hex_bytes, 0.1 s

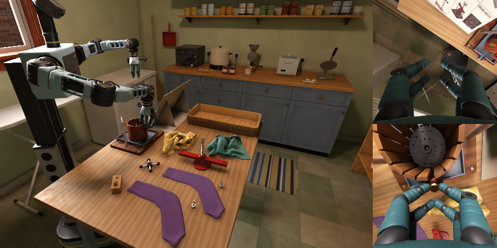R -227 592 1105, -2 100 2, 63 0 78, 12, tips 18 -15 130, 19 14 131, -19 5 128, -19 -6 128. L -371 396 1521, 0 100 0, 11 0 -99, 20, tips 18 18 131, 19 -18 131, -19 -18 131, -19 18 131. Base. Camera 725, 0 47 88, 100 0 0

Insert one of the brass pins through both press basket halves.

800800800800800800FFA7FF7AA81F80089083D8008458278007A8828800800800800800800D0C800800800800800800800800800800800800800800800
